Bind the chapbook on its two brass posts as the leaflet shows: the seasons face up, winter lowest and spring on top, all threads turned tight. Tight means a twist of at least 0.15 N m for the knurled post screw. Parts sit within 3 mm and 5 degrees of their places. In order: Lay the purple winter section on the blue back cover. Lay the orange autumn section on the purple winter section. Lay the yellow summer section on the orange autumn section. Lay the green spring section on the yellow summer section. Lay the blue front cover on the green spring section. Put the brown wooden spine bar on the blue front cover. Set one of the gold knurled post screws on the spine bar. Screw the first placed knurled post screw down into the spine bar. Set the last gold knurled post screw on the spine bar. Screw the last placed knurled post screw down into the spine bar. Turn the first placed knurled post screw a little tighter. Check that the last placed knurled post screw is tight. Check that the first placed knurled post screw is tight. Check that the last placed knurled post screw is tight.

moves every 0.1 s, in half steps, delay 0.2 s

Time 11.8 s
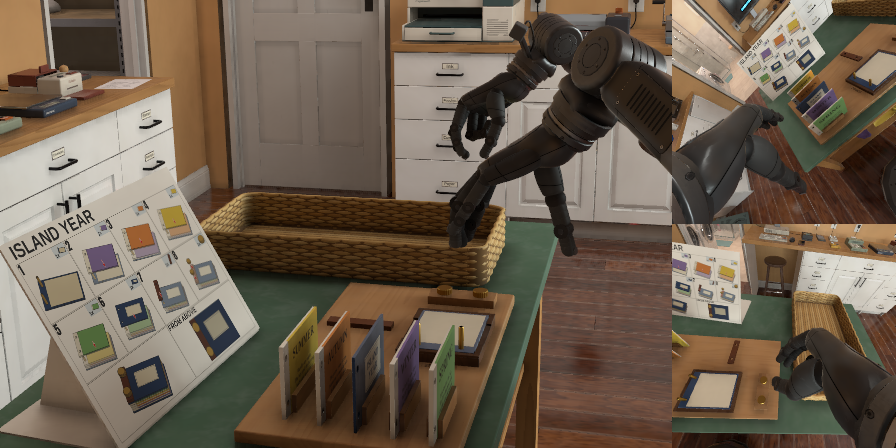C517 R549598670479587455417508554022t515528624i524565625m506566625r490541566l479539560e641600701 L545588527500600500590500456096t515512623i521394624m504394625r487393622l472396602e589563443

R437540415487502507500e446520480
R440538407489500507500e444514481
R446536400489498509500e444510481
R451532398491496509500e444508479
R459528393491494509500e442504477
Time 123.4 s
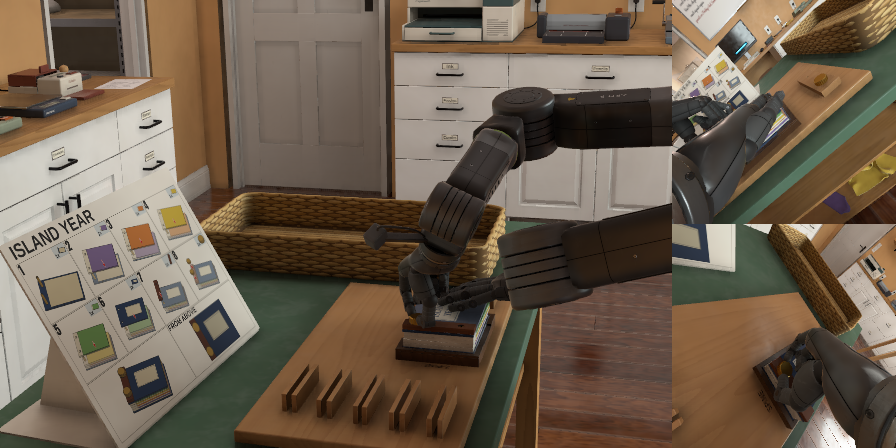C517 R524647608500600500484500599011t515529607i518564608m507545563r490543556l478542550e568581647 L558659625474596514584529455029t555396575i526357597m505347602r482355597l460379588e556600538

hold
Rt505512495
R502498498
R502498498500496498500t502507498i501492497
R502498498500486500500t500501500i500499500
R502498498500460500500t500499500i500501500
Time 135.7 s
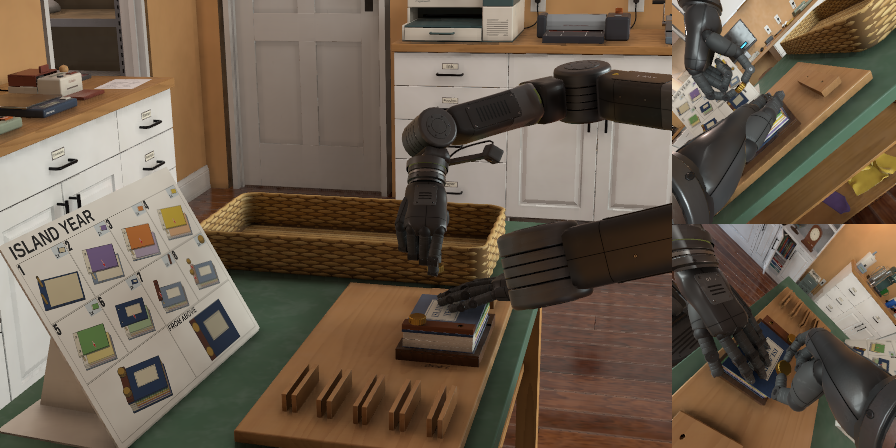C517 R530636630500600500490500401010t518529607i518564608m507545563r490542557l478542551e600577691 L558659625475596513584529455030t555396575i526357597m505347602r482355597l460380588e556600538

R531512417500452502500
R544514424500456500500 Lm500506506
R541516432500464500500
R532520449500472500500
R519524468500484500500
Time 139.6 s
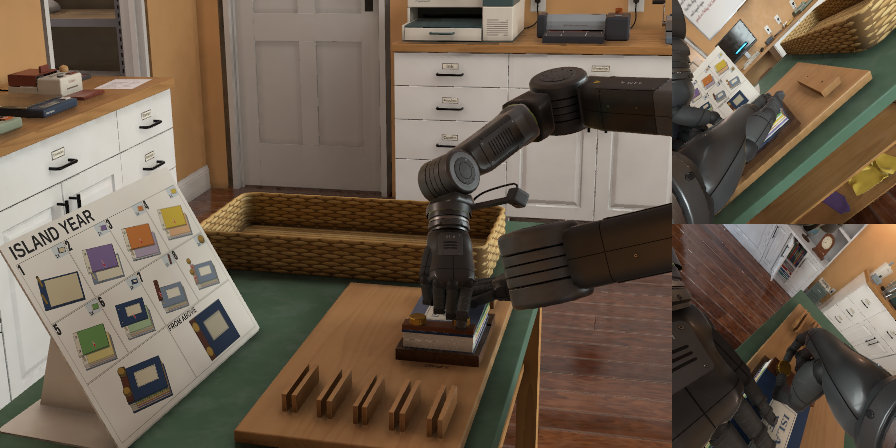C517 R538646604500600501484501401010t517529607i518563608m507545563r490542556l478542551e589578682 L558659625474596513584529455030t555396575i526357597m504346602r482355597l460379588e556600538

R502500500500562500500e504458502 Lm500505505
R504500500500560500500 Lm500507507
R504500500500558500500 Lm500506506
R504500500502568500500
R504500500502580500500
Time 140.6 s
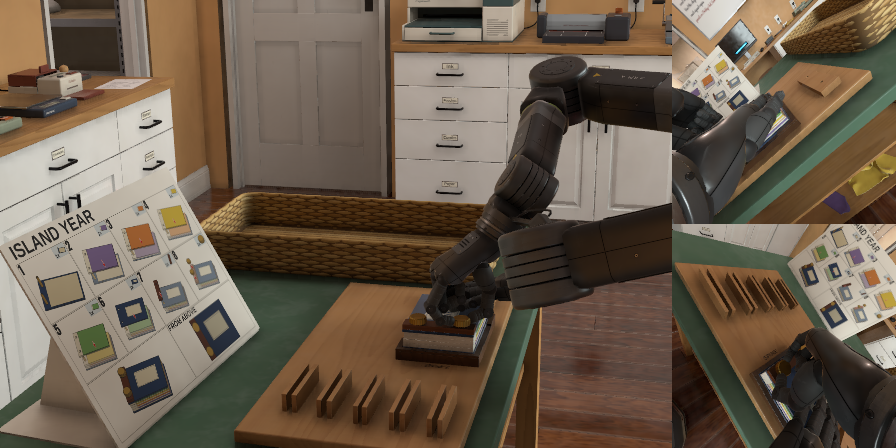C517 R539646604501600500401500487010t517529607i518563608m507545563r490542556l478542551e587576680 L558659625474596513584529455030t555396575i526357597m504347602r482355597l460379588e556600538

R504498498502618500500e446532410
R504500498502616500500e450502408
R504500496502616500500e452464404
R504498496504606498500e461444413
R502498496504582498500e474454434
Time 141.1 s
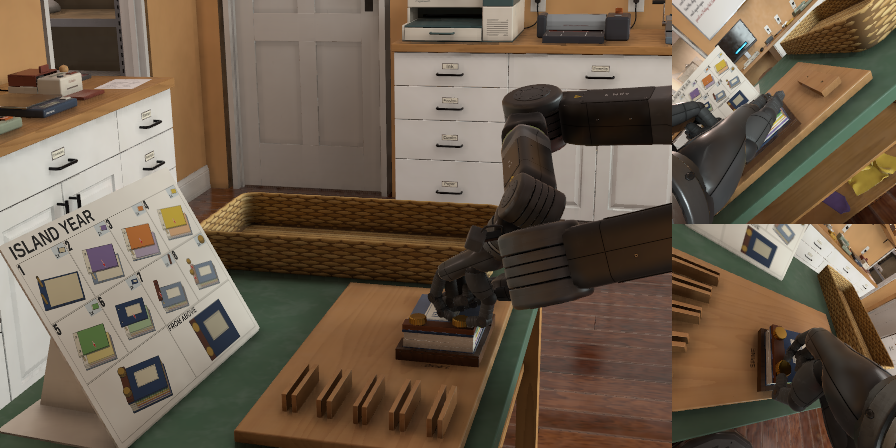C517 R539646604500600498434501575010t517529607i518563608m507545563r490542556l478542551e574583661 L558659625475596513584529455030t555396575i526357597m504347602r482355597l460379588e556600538

R502498498502550498500t500508496i501491496e487470459
R502498498500516500500t500502499i500498499
R500498500500482500500t500499500i500501500
R500498500500438500500t500498500i500501500
R498498502500402500500t499497500i500502500e518464545
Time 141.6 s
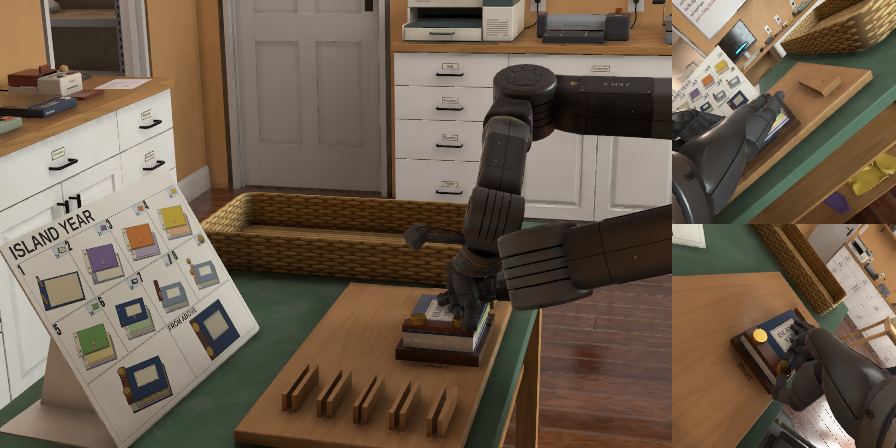C517 R540646604500600500487500599011t517529607i518564608m507545563r490542556l478542551e568573647 L558659625475596513584529455030t555396575i526357597m505347602r482355597l460379588e556600538

R500498502500384500500t499497500i500502500
R500498500500380500500t499494501i499505500m500499503r500499502l500499501e536462575
R500498500500382500500t500496500m500499506r501497503l501497503
R500496498500382500500t500499499m500500507r500498506l500499504e553474586
R500496498500382500500m500500506r500499504l501499503e557472580
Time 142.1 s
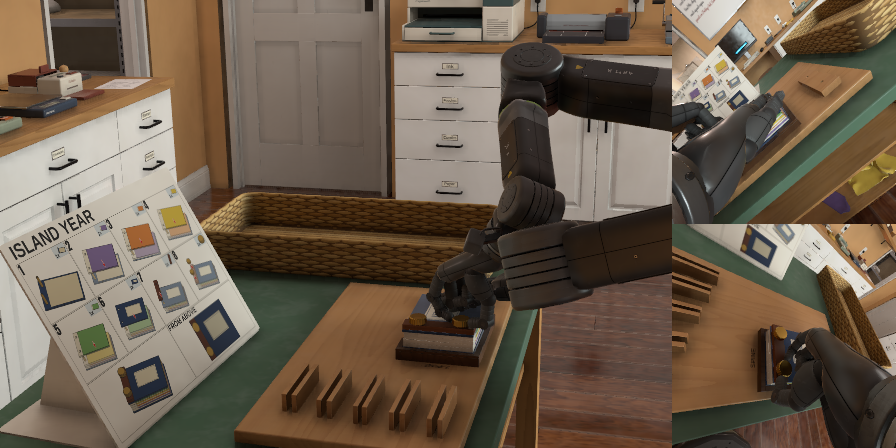C517 R539647604501600500421501561017t517524607i517568608m507544563r490542556l478542551e573566659 L558659625475596513584529455030t555396575i526357597m504347602r482355597l460379588e556600538

R500496498498382502500i500500499m500500505r500500503l501500506
R500498498498384500500m500500504r500500502e548460548
R500496498498394500500r500500502 Lm500506507
R498494496498426502500r500500502
R498496496498458502500r500500502
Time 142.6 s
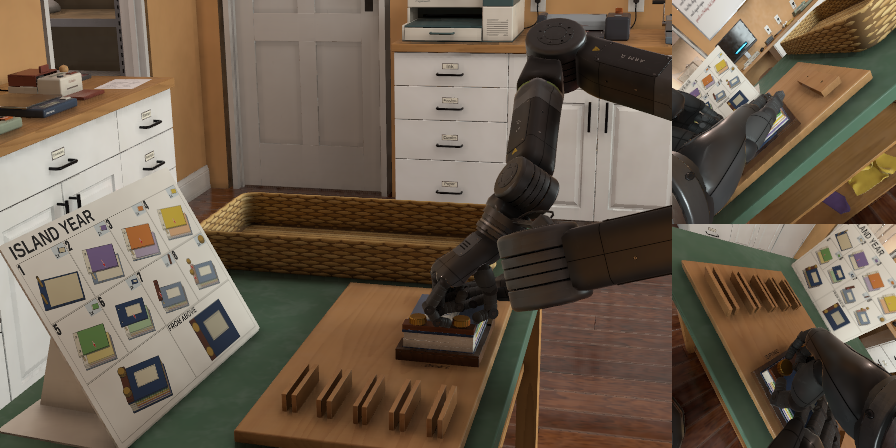C517 R539647604501600501407501464019t517523606i517570607m507544573r490540562l479539558e586559676 L558659625474596513584529455030t555396575i526357597m504347602r482355597l460379588e556600538

R498496498498476500500r500500502
R500498498498480498500
R500498498500480500500 Lm500505506
R502498500502478500500e494468472
R502498500500478500500e497480482 Lm500505505l500498497
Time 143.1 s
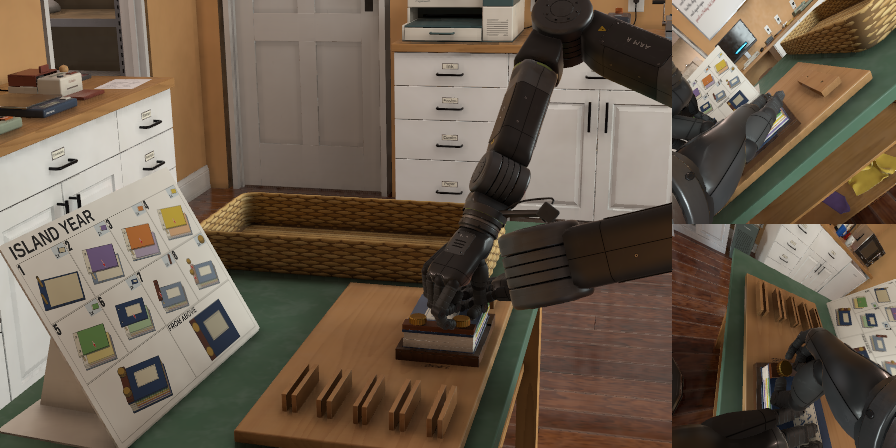C517 R539646604500600500429500429019t517523606i517570607m507544574r490540565l479540559e586548673 L558659625474596513584529455030t555396575i526357597m504346602r482355597l460379588e556600538

R498498500500480500500 Lm500505506
R498498498500480500500e501512510 Ll499498496
R502500496500478500500e504536528 Lm501504505
R504498496500472500500 Lm501506506l499497495
R502500498500456500500t499499501 Lm501505505l499497495
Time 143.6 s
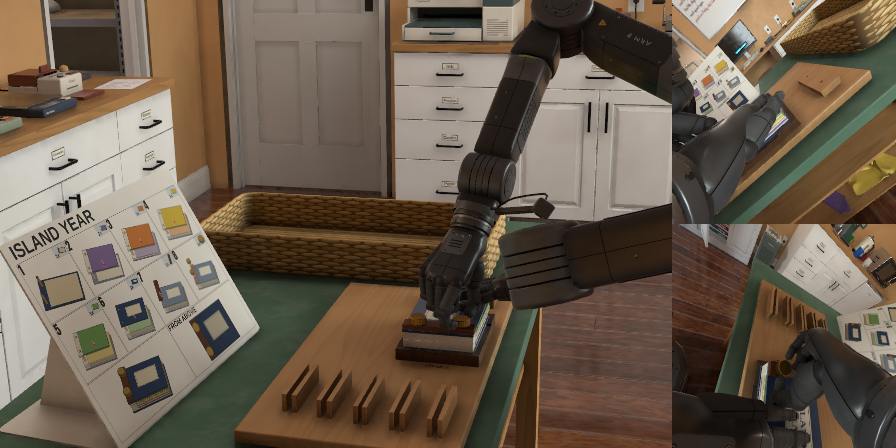C517 R539646604500600500443500418018t517524606i517570607m507544574r490540566l479540559e585545669 L558659625475596513584529455030t555396575i526357597m504346602r482355597l461379588e556600538

R500498500500440500500e510608547 Ll499498495
R502498500500430500500t500501500i500499500 Lm500505504l499498495
R502496496500414500500t501505500i501495501 Lm501506505l499501499
R504500496500398500500 Ll499500499
R502498496498408500500i501495500 Lm501507507l500501502
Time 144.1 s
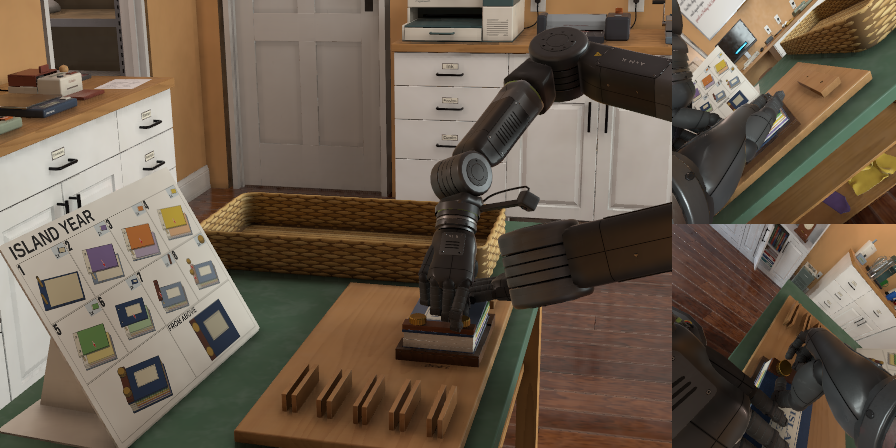C517 R539646604500600501480501402019t517524607i517570607m507544574r490540566l479540559e587566680 L558659625474596513584529455030t555396575i526357597m504347602r482355597l460377584e556600538

R502498498498436500500t500502500i500494500 Ll501501503
R502498498500468500500t499497499i500499499
R504498500502490500500t499501498i500496498e491494489 Ll500500501
R502498500502514500500t500507496i502492495m500500497r500500498l500500498 Ll500499499
R500498500502534502500t501512496i502488494r500500497 Lm500506507
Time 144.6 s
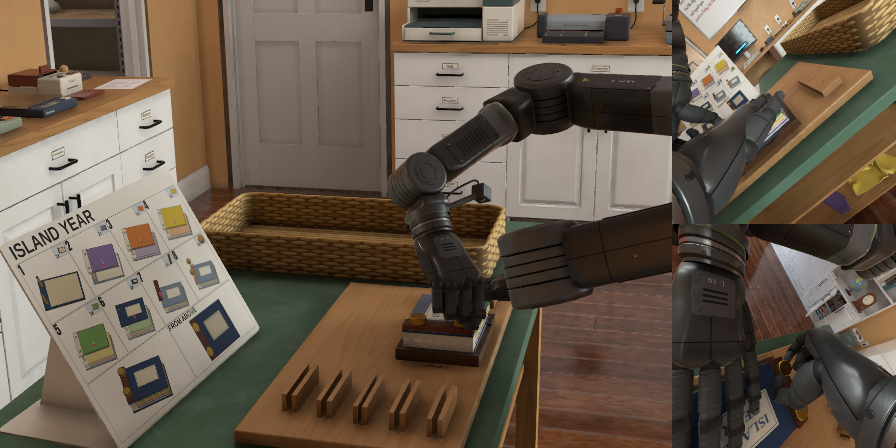C517 R539646603500600499542499409012t518527607i517564609m507544574r490540566l479540559e581577672 L558659625475596513584529455029t555396575i526357597m505347602r482355597l460378586e556600538

R500498500500564502500m500500497l501500497
R500498500500592500500i502488495m500500497r500500497e542460549 Lm499507507
R502498500500594500500t501508498i502490496m500500497r500500497l501500498 Lm499506507
R502498500500578500500t501509497i502488495m500500497l500500498
R502500498500566500500t501510496i503487494m500500497r500500497l500500498e506426496 Lm500506507
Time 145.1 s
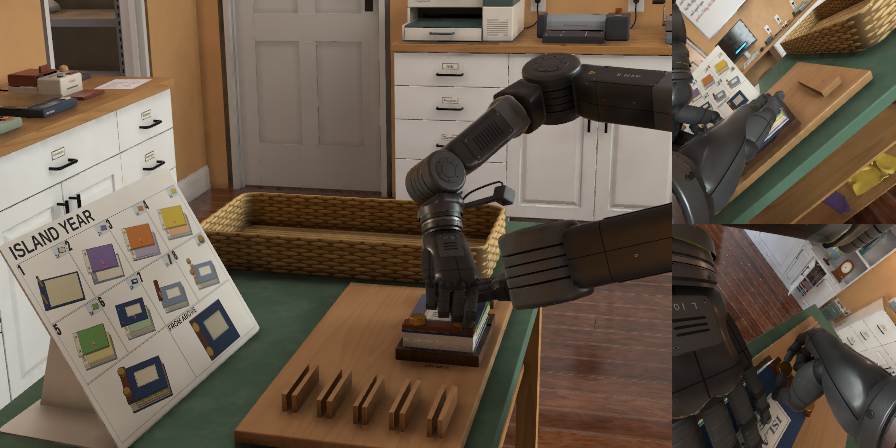C517 R539646604500600501504501400010t517529606i518564608m507544570r490540562l479540556e586572679 L558659625475596513584529455029t555396575i526357597m504347602r482355597l460377585e556600538

R502500498500560500500t501511495i502486493m500500497l500500498
R502500498500546500500m500500497r500501497l500501498
R502500498500534502500m500500497l500501498e485414443
R504500500500526500500
R504500500500524498500e494468472
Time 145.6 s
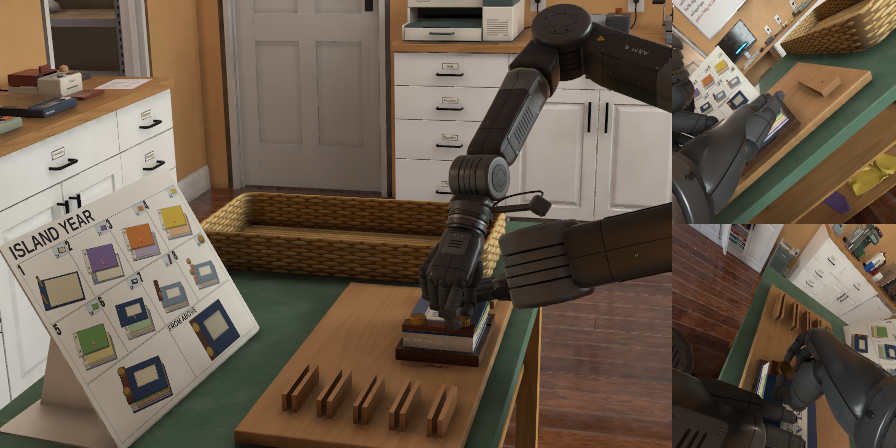C517 R539646604500600500449500414010t517529606i517564608m507544565r490540558l479540553e587553676 L558659625474596513584529455030t555396575i526357597m504347602r482355597l460377585e556600538

R504500498500526498500t501509496i503488494m500501499r500501499l500501499e503514512 Lm500506506
R502500498502528500500t501510495i503487493
R502500498500528500500i503486493r499502499
R502500498500526500500
R502500498502540500500t502511495
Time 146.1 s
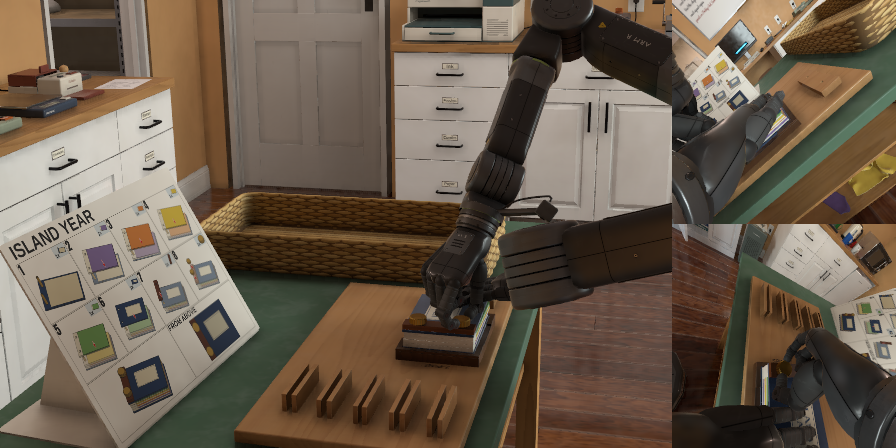C517 R539646604500600500431500428011t517529606i519564608m507545563r490541556l478542551e586548673 L558659625474596513584529455030t555396575i526357597m504347602r482355597l460377585e556600538

R504500498502572500500
R502500498500600500500e480564498
R502500500500614500500 Lm501505506
R502500498502616500500e445532436
R502500498502618500500e439526419
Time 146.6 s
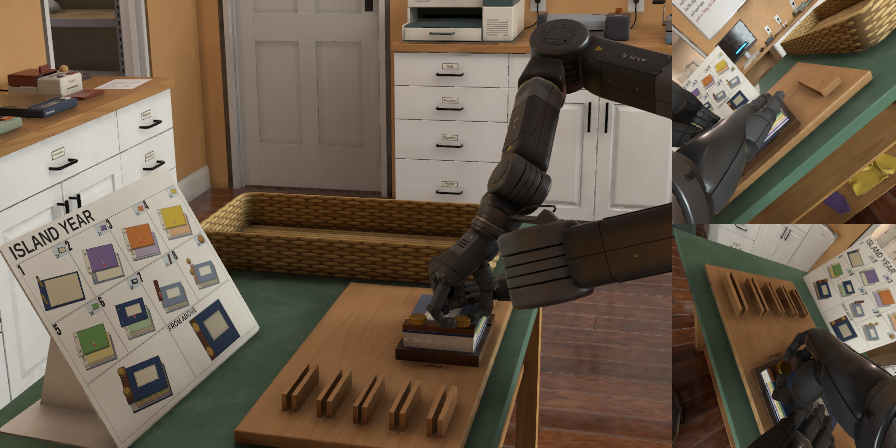C517 R539646604500600500405500468011t517529606i519564608m507545562r490542556l478542551e586562678 L558659625474596513584529455030t555396575i526357597m504347602r482355597l460377585e556600538

R502500498502616500500
R502500498502616500500e451522414 Lm500504505
R502500498502618498500e459522417 Lm500505505
R502500498502616498500
R502500498502606498500e475526436 Lm500505505
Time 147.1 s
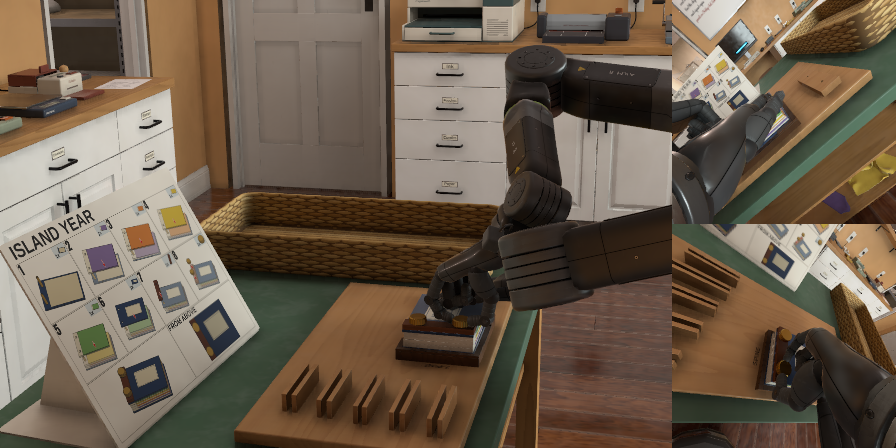C517 R539646604500600499422500562011t517529606i519564608m507545562r490542556l478542551e573569660 L558659625474596513585529455030t555396575i526357597m505346602r482355597l460377585e556600538

R502500498500580498500
R502500498500550498500 Lm500504504
R502500498500524498500
Lm500504503
Lm500504502
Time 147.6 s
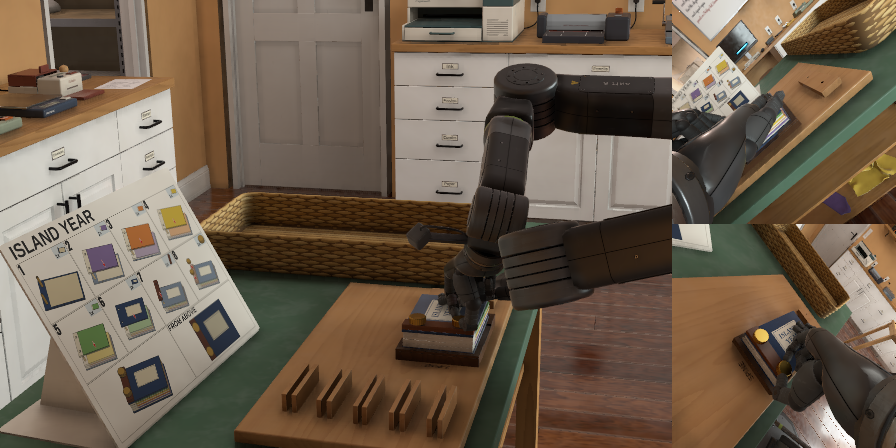C517 R539646604499600500486500599011t517529607i519564608m507545562r490542556l478542551e568573647 L558658625474596514584529455029t555396575i526357597m505348604r482355597l460377585e556600538

hold
Rt502509496i501488494r500501500 Lm500503501
R502500498500494496500t501504498i500495498 Lm500505503
R502500498500484498500t500499500i501500500r500499500 Lm500502501
R502500500500450498500i501501500r500499500e508480521 Lm500501500
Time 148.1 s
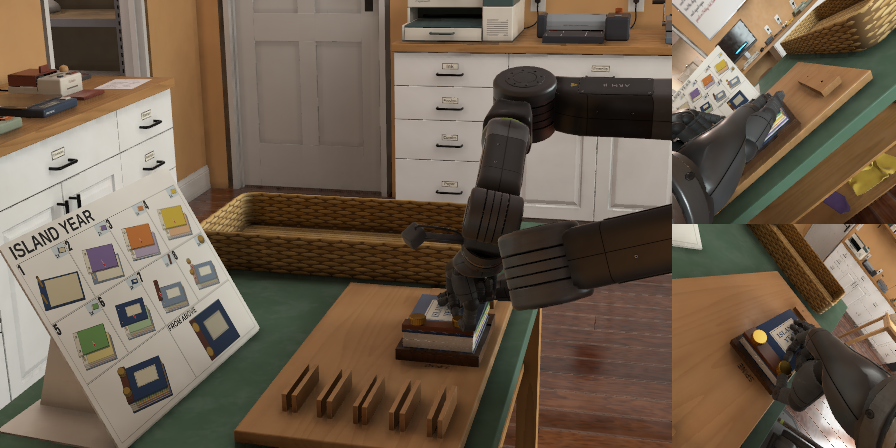C517 R539646604499600500490500599011t517529606i518564608m507545562r490542556l478542551e568574647 L558659625475596513584529455030t555396575i526357597m505347601r482355597l460377585e556600538

R500498500500414498500t499497500i500502500 Lm500499500
R502498500500390498500i500502500e523460554 Li501500501m500504506r500501501
R504498500500382500500t499495500i500505500m500500501 Lm500505507
R504496500500382500500i499505499m500499505r500498503l500500503e541466579
R502496500500382500500t501498500m500498507r500499506l500499504 Li500503503m500504504
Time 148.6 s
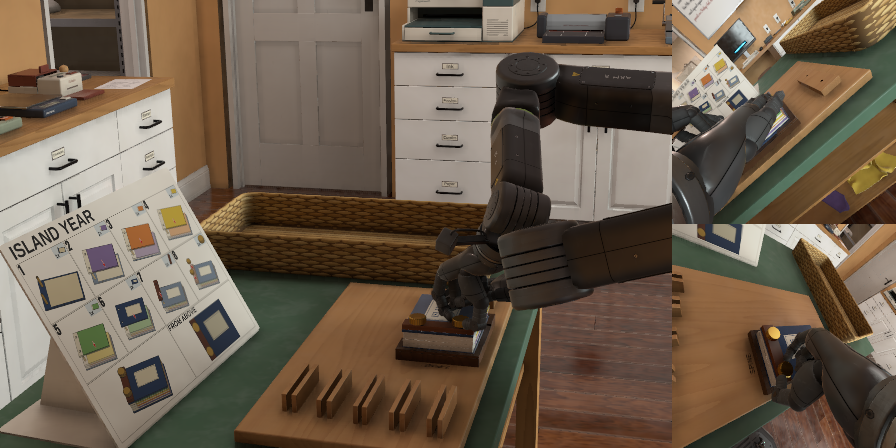C517 R539647604500600500441500581014t516526606i518566609m507545562r490542556l478542551e570569654 L558659625475596513585528455031t555396575i527356596m505345599r483354596l460377585e556600538

R500498500500380500500m500498508r500499505l501497504e557470586 Li500503504m500504505
R502498500500382500500i499500500m500500506r500500503l501498504 Li500502502
R502496498500384500500m500501504r500500502l500500503e553468558 Li500501500
R502498498498386500500m500501503r500500502l500500503 Li500502501m500506506
R498496498498412500500r500500502e518448503 Li500500499m500505506
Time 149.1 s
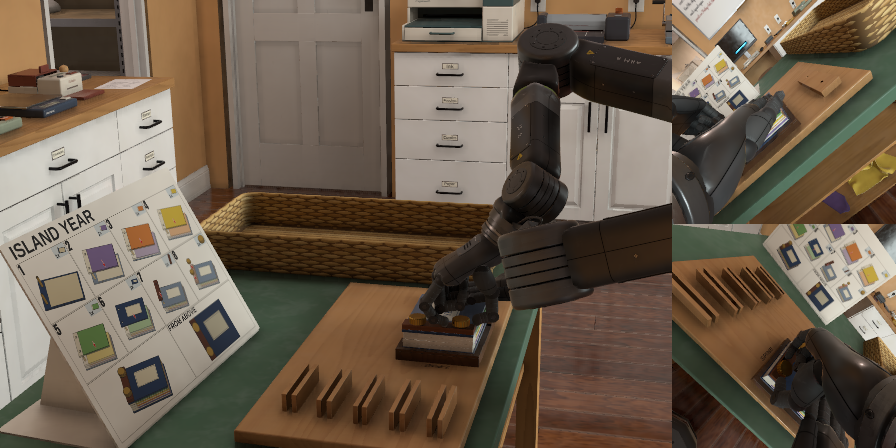C517 R539647604501600501400501492019t517523606i517571608m507543571r490540562l479539556e582561673 L558659625475596513585529455029t555396575i527357598m504346601r483355597l460377585e556600538

R496494498498448502500r500500502 Li500501500
R498494498498472500500r500500502l501500501 Li500501501m500505506
R500498498498480500500 Li500500501
R500498500500480500500r500500501 Li500498499
R502498500500480498500e491462467 Li500499500
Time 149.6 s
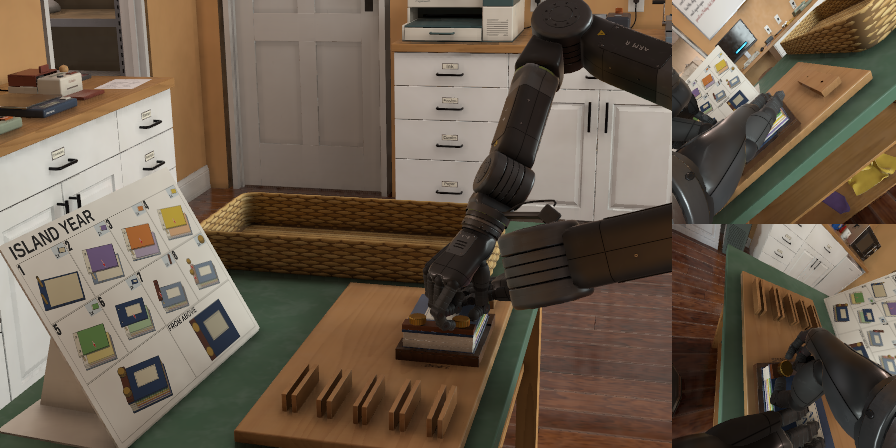C517 R539647604500600501426500433019t517523606i517571608m507544574r490540565l478539559e587551674 L558659625475596513585529455029t555396575i527358597m504346602r483355597l460377585e556600538

R502498498500478498500e492472471
R500498498500480500500e495488484
R498498500500480502500e500506504
R500498500500480502500t499499500e504528522 Li500500499m500506506
R502500498500478500500e509550541
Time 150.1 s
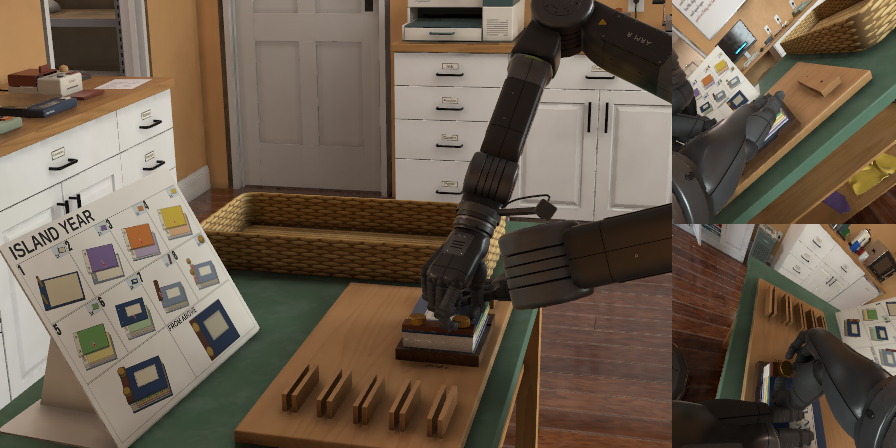C517 R539647604501600500439500421019t517524606i517571608m507544574r490540566l479539560e585544668 L558659625475596513584529455030t555396575i527356597m504346602r482355598l461377585e556600538

R504498496500466500500 Li500501500l499501501
R502498498500448500500 Lm501506506
R502498500500434500500t499499500 Li500500501
R502498500500420500500t500504500i501495500
R502498498500402500500 Lm501506507l499500500
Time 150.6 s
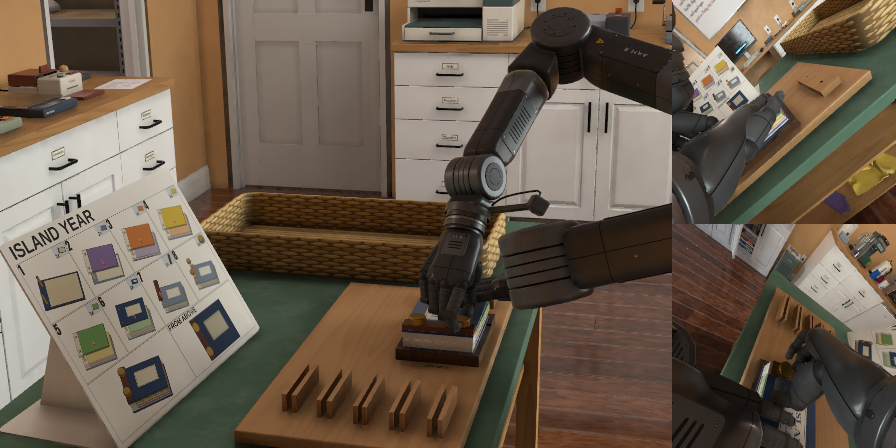C517 R539647603500600501462501407019t517523606i517571608m507544574r490540566l479539560e588559679 L558659625474596513584529455029t555396575i527357597m504347602r482355598l460377585e556600538

R502498496500400500500i501495500e458548453
R502498496498420500500t500502500i500495500 Li500500499
R502496496500452500500t500502500i500495500
R502500500500480500500t500498500i500499499 Li500500499l501500500
R502498500502502500500t500503498i501495497m500500498r500500499l500500499 Lm500506506
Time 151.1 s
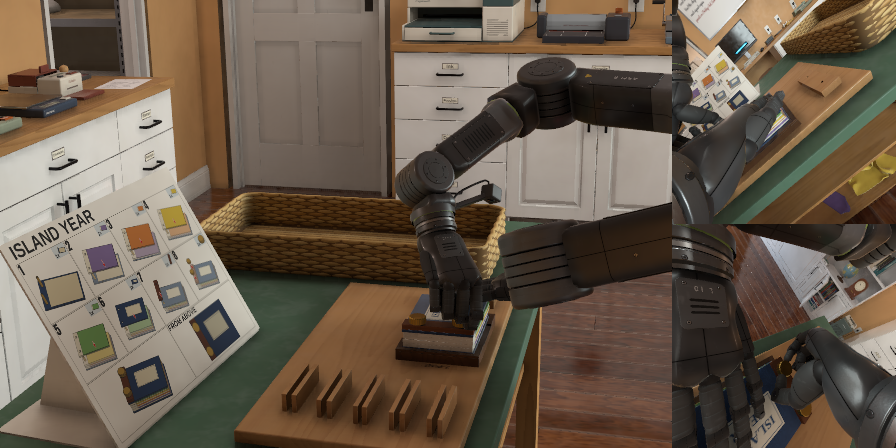C517 R539646603500600500534500406012t517527606i518565608m507544574r490540566l479539560e582575674 L558659625474596513584529455030t555396575i527357597m505347602r483355598l460377586e556600538

R500500500500524500500t500507497i501492496m500500497r500500497l500500497 Li500500501
R500498500502548500500t500504499i501495498m500500497e525484532
R500498500502580502500m500500497r500500497
R500498500500594500500t500503498i501494497m500500497r500500497l501501498e538452541
R502498500498586500500t500505498i501493497m500500497l501501498 Li500500499
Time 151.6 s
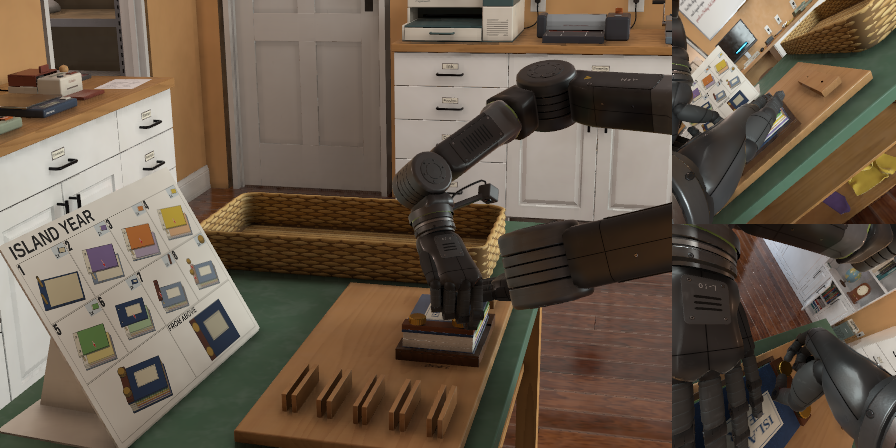C517 R539646604500600500528500404011t517528606i518564608m507544572r490540563l479539557e583575675 L558659625474596513584529455030t555396575i527356597m505347602r482355598l460377586e556600538

R502498498498572500500t501506497i502491496m500500497r500500497l501501498
R500498498500564502500t501507497i502490495m500500497l500500498 Li500500499
R500498498500554502500t501508496i502489494m500500497r500501497l500500498e491404461
R502498498500540500500i502488494m500500497l500500498 Li500500501
R502498498500532500500m500500497r500501498l500501498e485420443
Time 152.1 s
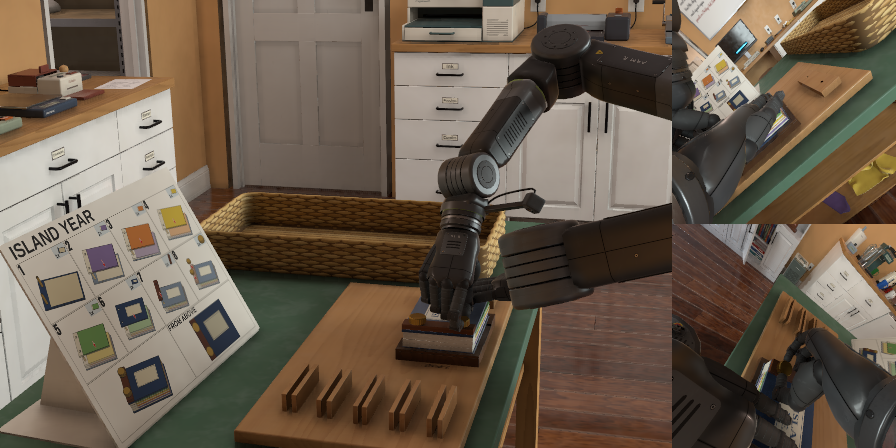C517 R539646604500600500460500408010t517529606i518564608m507544567r490540560l479540554e588561680 L558659625474596513584529455030t555396575i527356596m504347602r482355598l460377586e556600538

R504498498500526498500m500501498r500501498e491454463
R504498498500526498500e500498498
R504498498500528500500 Li500500499m499506506
R502498498500528500500r499502499l500501499 Li500501500
R502498498500528500500
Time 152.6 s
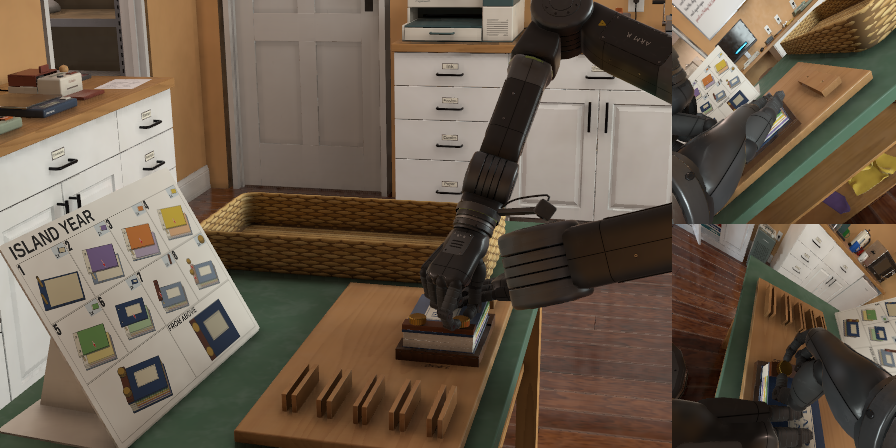C517 R539646604500600500436501423011t517529606i519564608m507545563r490542556l478541552e586546670 L558659625475596513584529455030t555396575i527356597m505347602r483355598l460377586e556600538

R502498498500534500500 Lm500506507
R502500498500562500500e500558520 Le500500500
R502500500500592500500 Li500499500
R502498500500612500500e466550473
R502498498500618500500
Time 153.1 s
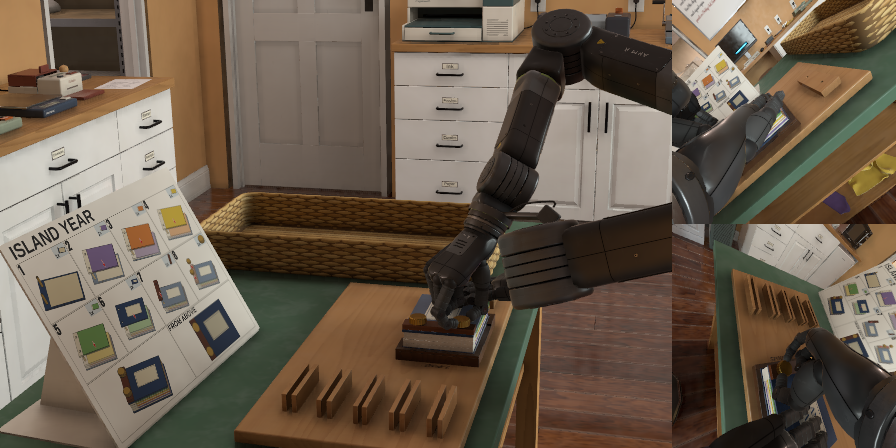C517 R539646604501600500415501447011t517529606i519564608m507545563r490543555l478542551e588558679 L558659625474596513584529455029t555396575i527357597m504347602r482355598l460377586e556600538

R502498498502618500500e439528421
R502498498502616500500
R502498498502616500500e446518408
R502498498502616500500e455518411 Lm501506506
R502498498502618498500
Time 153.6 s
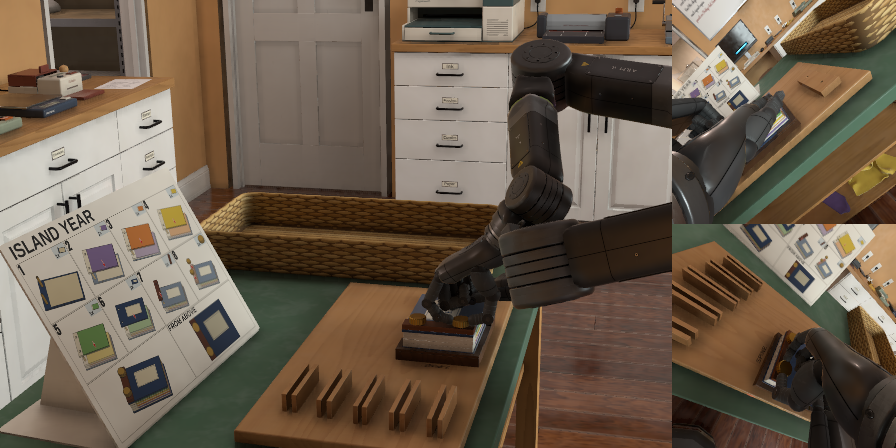C517 R539646604500600499408501540011t517529606i519564608m507545563r490543555l478542551e576568666 L558659625474596513584529455030t555396575i527356597m504346602r482355598l460377586e556600538

R502498498502612498500t503509496e474526434
R502498498502586498500
R502498498502558498500t502507498i501491496 Lm500506506
R502498498500524498500t500502499i500497499
R502498500500490498500t499499500i500501500
